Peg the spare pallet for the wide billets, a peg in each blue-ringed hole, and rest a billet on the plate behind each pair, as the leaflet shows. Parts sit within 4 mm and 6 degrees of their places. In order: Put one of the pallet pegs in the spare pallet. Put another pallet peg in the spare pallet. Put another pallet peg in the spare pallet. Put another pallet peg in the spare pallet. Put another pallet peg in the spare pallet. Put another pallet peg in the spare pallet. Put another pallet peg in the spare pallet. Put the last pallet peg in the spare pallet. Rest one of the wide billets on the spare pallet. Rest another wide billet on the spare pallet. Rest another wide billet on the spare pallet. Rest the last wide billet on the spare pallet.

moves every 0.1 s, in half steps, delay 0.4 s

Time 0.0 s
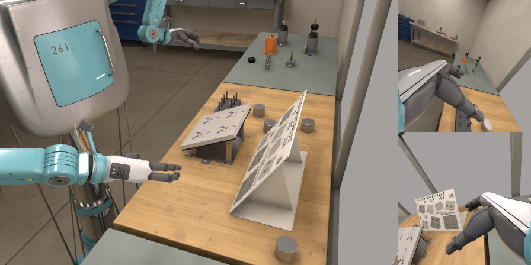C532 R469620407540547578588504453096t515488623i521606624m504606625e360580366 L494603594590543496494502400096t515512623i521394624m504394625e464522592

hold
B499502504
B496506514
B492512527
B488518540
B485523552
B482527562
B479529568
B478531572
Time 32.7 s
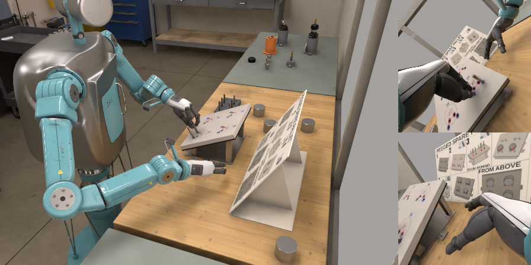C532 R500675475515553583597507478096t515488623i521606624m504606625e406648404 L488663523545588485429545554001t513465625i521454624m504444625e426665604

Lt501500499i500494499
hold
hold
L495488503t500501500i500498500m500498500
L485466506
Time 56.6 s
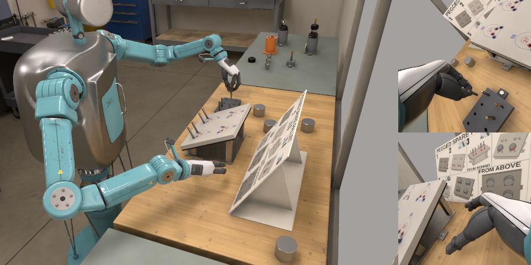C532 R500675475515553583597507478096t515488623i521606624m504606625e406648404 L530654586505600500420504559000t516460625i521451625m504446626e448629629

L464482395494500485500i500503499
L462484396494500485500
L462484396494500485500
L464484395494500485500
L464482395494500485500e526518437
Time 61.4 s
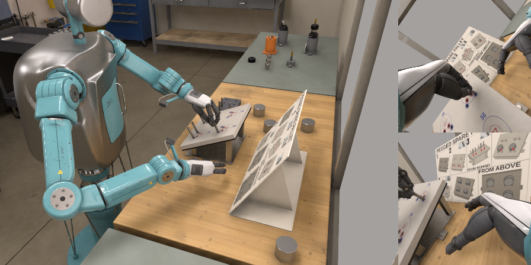C532 R500675475515553583597507478096t515488623i521606624m504606625e406648404 L507649504544589489427542555000t515459624i521452625m504449626e456647588

hold
L501500502
hold
hold
Lt501495498i500503499
hold
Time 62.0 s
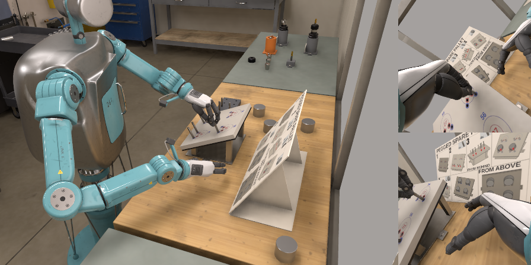C532 R500675475515553583597507478096t515488623i521606624m504606625e406648404 L507649504544589489427542554000t515458624i521452625m504449626e456647588

L498500501497502499500i500503499
L496498505493502495500
L495498507489502492500
L495498507489504492500
L496498505492504493500e490504521
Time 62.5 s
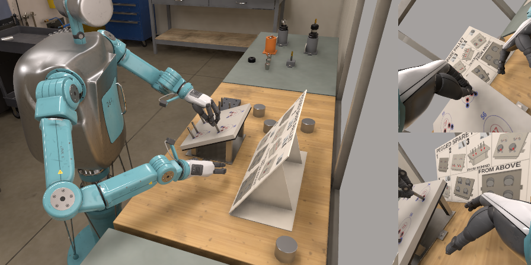C532 R500675475515553583597507478096t515488623i521606624m504606625e406648404 L507649504544589489427542554000t514458624i521452625m504450626e455647588

Li499503499
Li499502499m500501499
hold
hold
Li500501499
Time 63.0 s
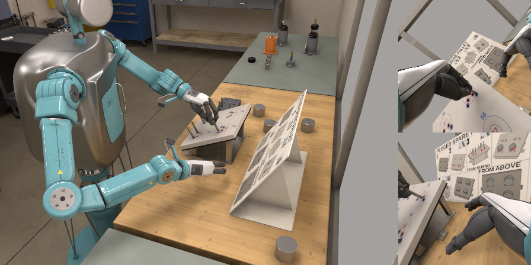C532 R500675475515553583597507478096t515488623i521606624m504606625e406647404 L506649505548585481432551553000t513458624i521451625m504450626e453649593

hold
hold
Lt503496499
hold
hold
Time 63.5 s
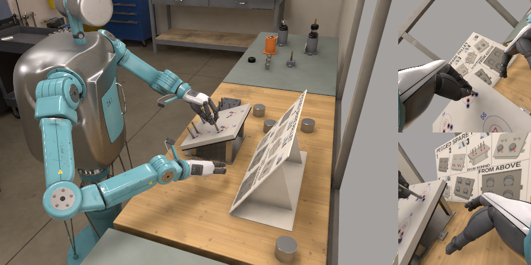C532 R500675475515553583597507478096t515488623i521606624m504606625e406648404 L506649505548585481432551553000t513459624i521452625m504450625e453649593

Lt503497500i500499500
hold
Lt502498499
Lt502498499i501498500m500500499
hold
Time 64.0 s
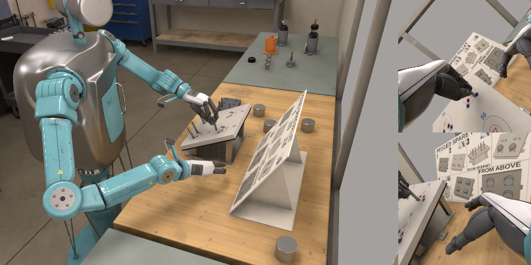C532 R500675475515553583597507478096t515488623i521606624m504606625e406648404 L506649505548585481432551553000t513459624i521452625m504450625e453649593

Lt502497499m500501500
Lt502496499i500499500m500501500
hold
Lt502497499i500498500
hold
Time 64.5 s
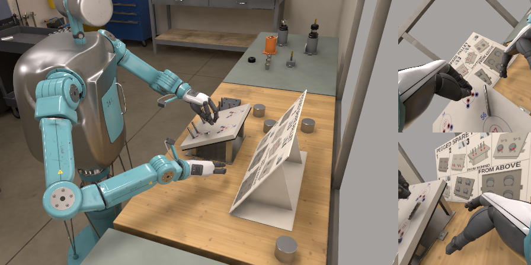C532 R500675475515553583597507478096t515488623i521606624m504606625e406648404 L506649505549585481432551553000t513459624i522452625m504450625e453649593

Lt501497499
Li501498500
hold
hold
hold
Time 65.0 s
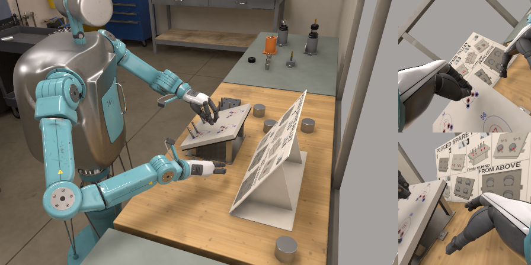C532 R500675475515553583597507478096t515488623i521606624m504606625e406648404 L506649505548585481432551553000t513459624i521452625m504450625e453649593

hold
hold
Li500497500
hold
Lt501498499
hold
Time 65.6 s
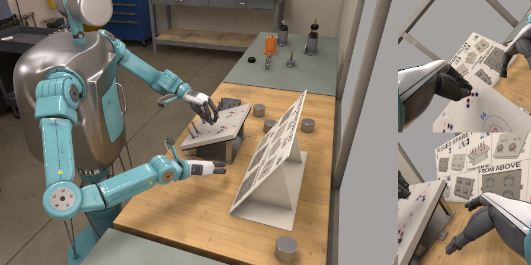C532 R500675475515553583597507478096t515488623i521606624m504606625e406648404 L506649505548585481432551553000t513460623i522452625m504450625e453649593

hold
Li501497500
Lt501501500i502494501m500497500
Lt501508500i502493500m500492500
Lt501511500i501486501m500491500
Li501485501m500491500
Li499490500
Lt501501501
hold
L496496502t501500500i499499500m500498500
L487474505t501500500
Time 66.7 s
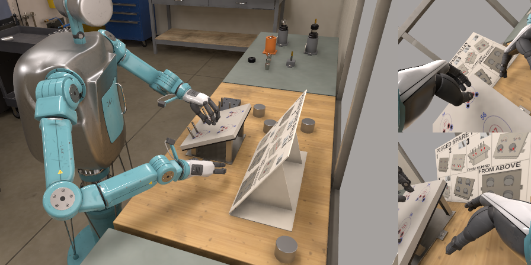C532 R500675475515553583597507478096t515488623i521606624m504606625e406648404 L506649505548585481432551553017t514470623i523437626m504439625e453649593

L481456516501500502500
L488458547504500507500i499500500
L498476580504500512500
L510496598506500515500
L518512605506500517500e483472590
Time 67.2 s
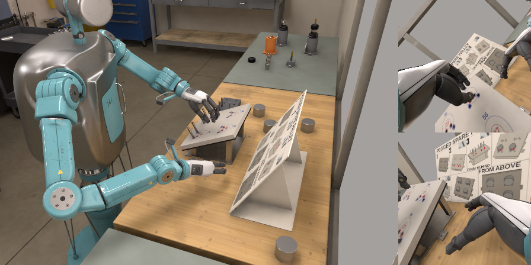C532 R500675475515553583597507478096t515488623i521606624m504606625e406648404 L504644507548586481432550553018t515470624i522436626m504437625e454648594

L523520607507500519500
L523522607507500519500
L523522607507502519500
L524522609506502517500
L524522609506500517500
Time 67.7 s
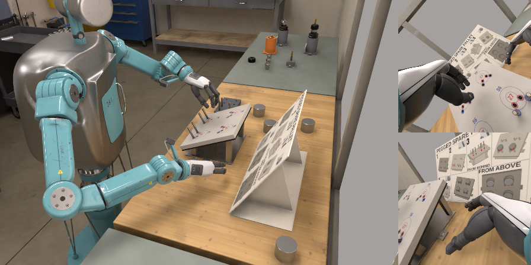C532 R500675475515553583597507478096t515488623i521606624m504606625e406648404 L507643532536592486426538555018t515470624i521436625m504437625e451642614

L523524607507500519500
L523524607507500519500
L523522607506500517500
L523522607506500517500
L522526605506500517500
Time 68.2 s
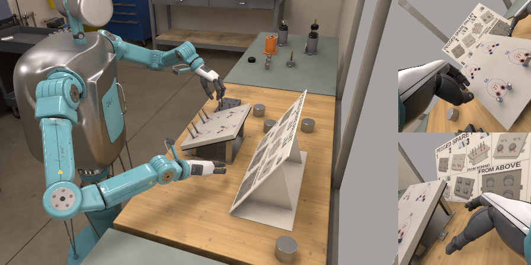C532 R500675475515553583597507478096t515488623i521606624m504606625e406648404 L513650560521597492422522558018t515470624i521436625m504437625e442633632

L521530599506500517500
L520534587507500514500
L515538564505500511500
L509540540
L503532519502500504500
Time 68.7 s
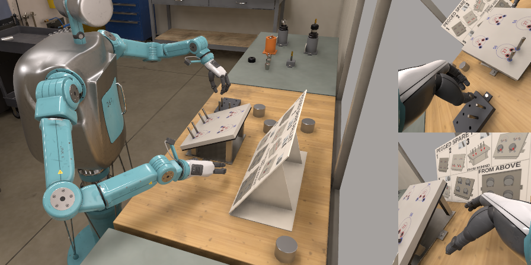C532 R500675475515553583597507478096t515488623i521606624m504606625e406648404 L518657588505600497420506559018t515470624i521436625m504437625e437627639

L500518504
hold
hold
L500502500
L500518500
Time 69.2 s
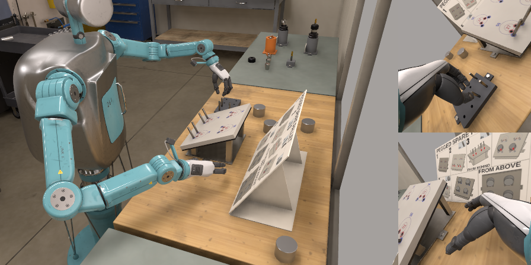C532 R500675475515553583597507478096t515488623i521606624m504606625e406648404 L521665598500600500420500560018t515470624i521436625m504437625e437628639

L500536500t500498500i500503500m500502500
L502542499t500497500m500501500
L502538499501502497500t501495499i500504499
L500524500t501500500i500501500
L501508502500500500500t500497499i500503499m500501500
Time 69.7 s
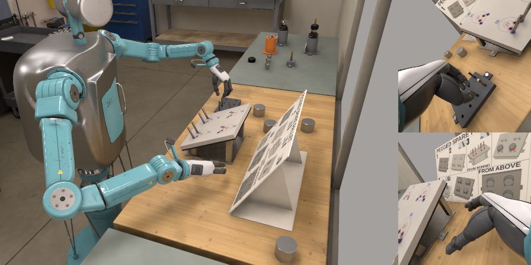C532 R500675475515553583597507478096t515488623i521606624m504606625e406648404 L520669598499600500420500559018t515470624i521437626m504437625e436629639

Lt500501500i500499500
L500500500t500499500i500501500
Lt500501501m500502500
Lt500498501i500503501m500504501
Lt500497500i500504500m500504500
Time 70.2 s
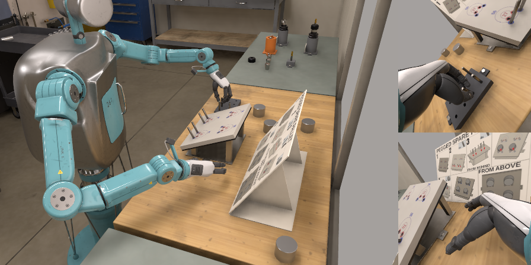C532 R500675475515553583597507478096t515488623i521606624m504606625e406648404 L521674598500600500420500560011t516466624i521441625m504439625e436631638

Lt500495500i500505500m500505500
Lt500495500i500506500m500506500
Li500505500m500505500
Lt499496500i500505500m500505500
Lt500497499i500502499m500501499
